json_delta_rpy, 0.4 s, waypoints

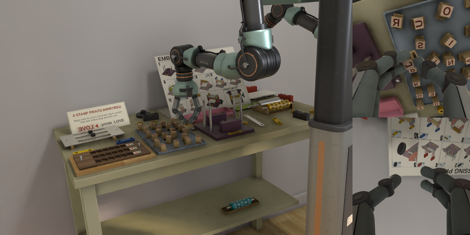R 453 -244 298, 82 -1 -58, 2 100 1, 29, tips 0 -24 146, 12 22 147, -12 22 147. L 334 236 80, 1 -1 -100, 55 83 0, 7, tips 0 12 145, 12 -10 145, -12 -15 147. Base. Camera -606 1045 479, 74 -60 -30, -64 -76 -7

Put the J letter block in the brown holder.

{"right": {"position": {"x": 0.7, "y": 1.7, "z": 0.0}, "thumb": {"thumb_x": 0.0, "thumb_y": 0.2, "thumb_z": 0.3}, "index": {"index_x": 0.0, "index_y": 0.4, "index_z": 0.1}, "middle": {"middle_x": 0.0, "middle_y": 0.4, "middle_z": 0.1}}, "left": {"position": {"x": 38.9, "y": 93.8, "z": 6.5}, "rotation": {"roll": -1.8, "pitch": 0.5, "yaw": 32.8}, "grip": 0.00, "thumb": {"thumb_x": 0.0, "thumb_y": -4.0, "thumb_z": -1.0}, "index": {"index_x": 0.0, "index_y": 1.0, "index_z": 0.0}, "middle": {"middle_x": 0.0, "middle_y": 7.0, "middle_z": -2.0}}}
